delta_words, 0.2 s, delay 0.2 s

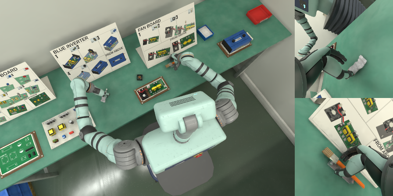R 172 1150 652, 0 100 0, -48 0 88, 35, tips 13 15 105, 20 63 105, 5 63 105. L -300 1128 405, 8 97 25, -95 0 32, 34, tips 13 -15 105, 17 -63 106, 3 -62 106. Base. Camera 1177, -1 95 32, 100 1 0

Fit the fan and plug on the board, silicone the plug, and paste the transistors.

R right 0 tipaway 0t500500500i500500500m500499500 L right 1 up 25 tipaway 0 open 15t500507500i500492500m500491500 B500500500
